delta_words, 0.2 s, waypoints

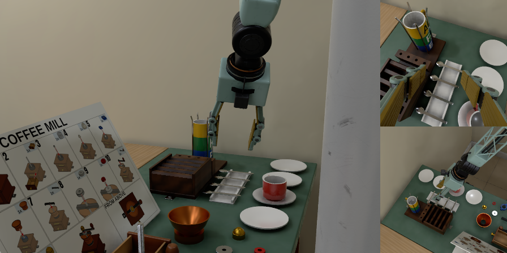R 116 319 1108, -5 85 52, 99 11 -9, 86. Base. Camera 454, 0 25 97, 100 1 0

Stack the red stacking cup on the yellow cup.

R right 10 down 6 near 14 tipnear 1 ccw 2 tipleft 3 B500500500
